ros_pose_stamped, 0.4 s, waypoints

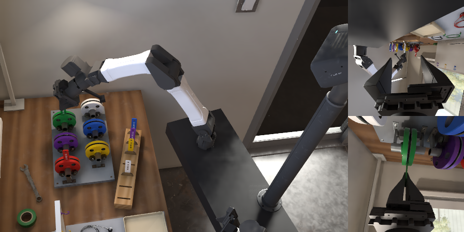R 526 -605 146, 70 -15 -69, 20 98 -1, 2. L 210 35 151, 38 -82 -43, 85 49 -18, 75. Camera 686 418 1384, -34 -53 -77, -91 40 13
right_pose: {position: {x: 0.5258, y: -0.6046, z: 0.1456}, orientation: {x: 0.090, y: 0.916, z: -0.043, w: 0.388}}
right_gripper: {position: 0.0023}
left_pose: {position: {x: 0.2096, y: 0.0350, z: 0.1512}, orientation: {x: 0.382, y: 0.756, z: -0.330, w: 0.417}}
left_gripper: {position: 0.0750}

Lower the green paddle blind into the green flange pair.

right_pose: {position: {x: 0.5257, y: -0.6048, z: 0.1450}, orientation: {x: 0.090, y: 0.916, z: -0.043, w: 0.388}}
right_gripper: {position: 0.0323}
left_pose: {position: {x: 0.2096, y: 0.0349, z: 0.1511}, orientation: {x: 0.382, y: 0.756, z: -0.330, w: 0.417}}
